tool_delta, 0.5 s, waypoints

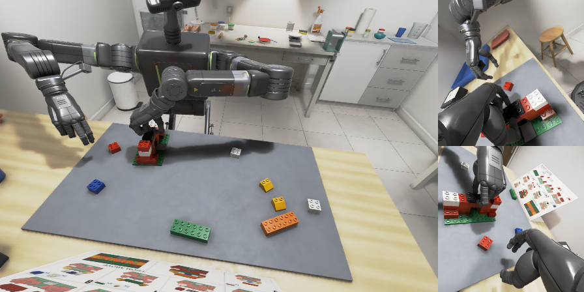R -405 439 503, 0 100 0, 65 0 -76, 45, tips 15 17 124, 24 76 126, 7 76 125, -10 40 66, -21 39 60. L -212 450 534, 0 100 0, 100 0 3, 16, tips 17 -25 107, 17 -67 108, 6 -45 63, -10 -43 56, -22 -42 51. Base. Camera 525, 4 68 74, 100 -5 0

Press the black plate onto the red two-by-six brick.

R500500500500500500499t500500500i500500500m500500500r500500500l500500500 L501499504500500500485t500495498i501508497m500500500r500500500l500500500 B500500500
